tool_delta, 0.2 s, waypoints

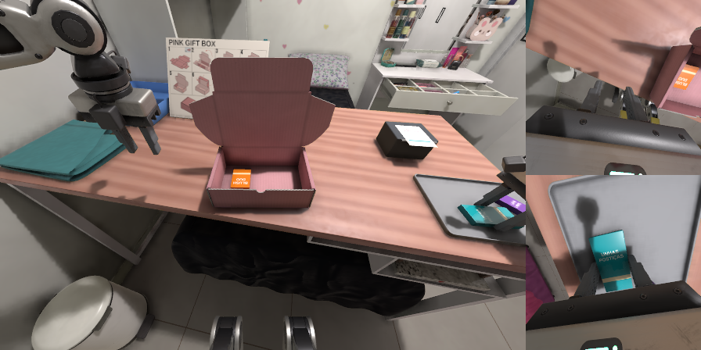R 546 364 223, -8 100 1, 9 0 100, 51. L -260 232 310, -8 99 8, 100 8 0, 40. Base. Head 0 46. Camera 384, 0 72 70, 100 0 0

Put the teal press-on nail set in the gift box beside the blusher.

R503500478500500500498 L500500500 B500500500
